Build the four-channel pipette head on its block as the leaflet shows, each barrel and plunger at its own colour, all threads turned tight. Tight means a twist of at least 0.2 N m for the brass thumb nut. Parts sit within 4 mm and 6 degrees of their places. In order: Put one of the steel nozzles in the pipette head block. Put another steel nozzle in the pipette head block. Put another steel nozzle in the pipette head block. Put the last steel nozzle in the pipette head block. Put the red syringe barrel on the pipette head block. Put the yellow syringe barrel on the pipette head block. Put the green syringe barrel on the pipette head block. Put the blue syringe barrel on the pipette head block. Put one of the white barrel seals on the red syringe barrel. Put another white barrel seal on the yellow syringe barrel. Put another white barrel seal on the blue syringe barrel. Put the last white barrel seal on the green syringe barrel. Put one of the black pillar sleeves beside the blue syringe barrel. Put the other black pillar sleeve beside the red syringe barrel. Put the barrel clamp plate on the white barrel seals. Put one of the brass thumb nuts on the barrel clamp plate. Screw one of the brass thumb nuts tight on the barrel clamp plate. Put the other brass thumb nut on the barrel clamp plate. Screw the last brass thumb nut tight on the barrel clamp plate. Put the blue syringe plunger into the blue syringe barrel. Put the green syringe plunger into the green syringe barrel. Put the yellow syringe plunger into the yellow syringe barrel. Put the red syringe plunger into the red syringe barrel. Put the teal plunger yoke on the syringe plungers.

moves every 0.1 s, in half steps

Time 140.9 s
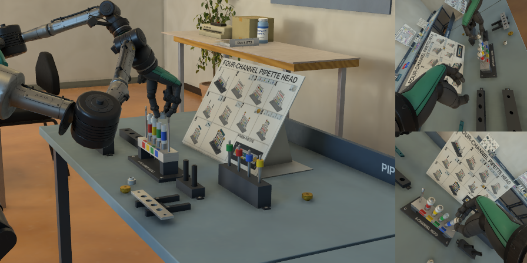C515 R480598674499600500581501558014t515530625i524559625m506559625r490541561l479540555e451580580 L456584737500600500417500556033t515477625i523429625m506429626r490460566l479461560e357559753

R501516498
hold
R500500500
hold
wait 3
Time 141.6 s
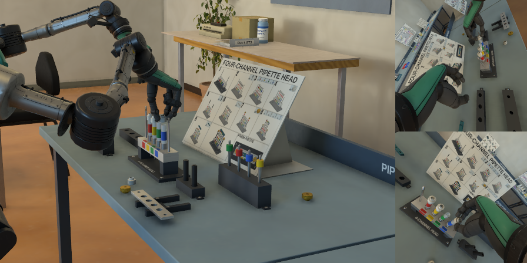C515 R480600674499600500581501558014t515530625i524559625m506559625r490541561l479540555e450580580 L456584737501600501417500556033t515477625i523429625m506429626r490460566l479461560e357559753

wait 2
R502502501497500501500
R504506500496500500500
R504510502496500500500
R504512502
